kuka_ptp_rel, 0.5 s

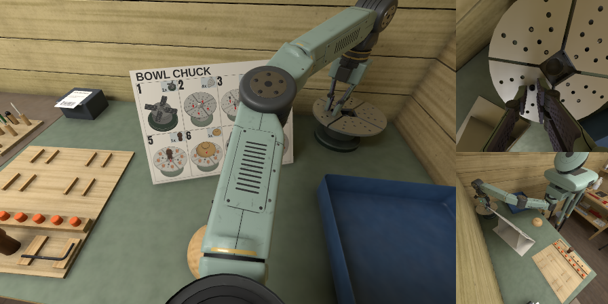R joints 8 109 89 47 77 103 -10, 781 -350 975, 0 1 -100, -72 -70 0, 16. Torso joints 598. Base. Head -2 45. Camera 237 -3 1330, 71 -2 -71, -3 -100 0

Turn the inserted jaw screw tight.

PTP_REL {A1 0.92, A2 1.29, A3 3.33, A4 -0.72, A5 -2.87, A6 -1.46, A7 -63.65}
